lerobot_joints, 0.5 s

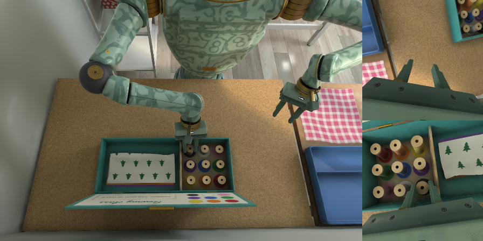R joints 95 29 -108 114 -157 86 67, 504 -90 45, 47 3 -88, 9 -100 1, 29. L joints 102 73 -96 140 -132 83 21, 411 243 143, 34 -17 -93, -43 -90 1, 48. Torso joints 274. Base. Camera 706 -149 842, -37 3 -93, 1 100 3
{"right_j1.pos": 95.3, "right_j2.pos": 29.2, "right_j3.pos": -108.4, "right_j4.pos": 114.4, "right_j5.pos": -157.3, "right_j6.pos": 85.6, "right_j7.pos": 67.0, "right_grip.pos": 26, "left_j1.pos": 102.5, "left_j2.pos": 73.0, "left_j3.pos": -96.4, "left_j4.pos": 140.3, "left_j5.pos": -132.2, "left_j6.pos": 83.3, "left_j7.pos": 21.1, "left_grip.pos": 44, "t1.pos": 273.7, "forward.pos": 0.0, "left.pos": 0.0, "turn_left.pos": 0.0}

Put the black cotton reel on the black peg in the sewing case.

{"right_j1.pos": 95.1, "right_j2.pos": 29.2, "right_j3.pos": -108.5, "right_j4.pos": 114.2, "right_j5.pos": -157.4, "right_j6.pos": 85.1, "right_j7.pos": 66.7, "right_grip.pos": 40, "left_j1.pos": 102.5, "left_j2.pos": 73.0, "left_j3.pos": -96.4, "left_j4.pos": 140.3, "left_j5.pos": -132.2, "left_j6.pos": 83.3, "left_j7.pos": 21.1, "left_grip.pos": 44, "t1.pos": 273.8, "forward.pos": 0.1, "left.pos": 0.1, "turn_left.pos": 0.0}
